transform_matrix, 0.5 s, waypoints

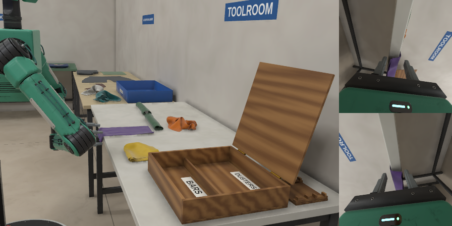R 418 16 841, 98 20 -4, -4 -1 -100, 50. L 414 135 844, 99 -16 -6, 6 0 100, 50. Base. Camera 299 -1587 1378, 28 93 -24, 96 -28 4
right matrix: 0.200 -0.039 0.979 0.418 -0.980 -0.014 0.200 0.016 0.006 -0.999 -0.041 0.841; gripper: 0.050
left matrix: 0.156 0.064 0.986 0.414 0.988 0.004 -0.157 0.135 -0.014 0.998 -0.062 0.844; gripper: 0.050
base: 0.000 0.000 0.000

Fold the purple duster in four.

right matrix: 0.193 -0.004 0.981 0.409 -0.981 -0.016 0.193 0.017 0.015 -1.000 -0.007 0.843; gripper: 0.060
left matrix: 0.148 0.009 0.989 0.406 0.989 0.002 -0.148 0.135 -0.004 1.000 -0.008 0.847; gripper: 0.060
base: -0.001 0.000 0.001
